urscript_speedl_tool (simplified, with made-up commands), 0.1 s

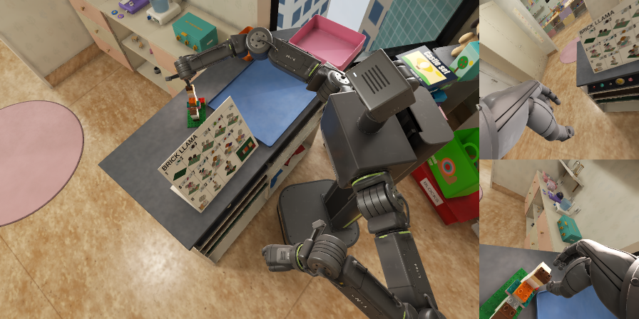R -284 935 869, -2 100 1, -19 -1 98, 29, tips 12 17 104, 20 59 105, 5 59 106, -8 35 49, -18 35 44. L 58 797 99, 0 100 1, 99 0 -11, 30, tips 13 -10 104, 12 -69 105, 5 -37 63, -8 -34 55, -17 -32 50. Base. Camera 1157, -5 89 45, 100 6 0

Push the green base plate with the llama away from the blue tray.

right: speedl(in_tool([-0.095, -0.122, -0.158, 0.05, -0.04, -1.17]), a=5)
right: rq_move(112)
right: set_thumb([0.000, 0.000, 0.000])
right: set_index([0.000, 0.000, 0.000])
right: set_middle([0.000, 0.000, 0.000])
right: set_ring([0.000, 0.000, 0.000])
right: set_little([0.000, 0.000, 0.000])
left: speedl(in_tool([0.000, 0.000, 0.000, 0.00, 0.00, 0.00]), a=5)
left: rq_move(159)
left: set_thumb([0.000, 0.000, 0.000])
left: set_index([0.000, 0.000, 0.000])
left: set_middle([0.000, 0.000, 0.000])
left: set_ring([0.000, 0.000, 0.000])
left: set_little([0.000, 0.000, 0.000])
set_base([0.000, 0.000, 0.00])
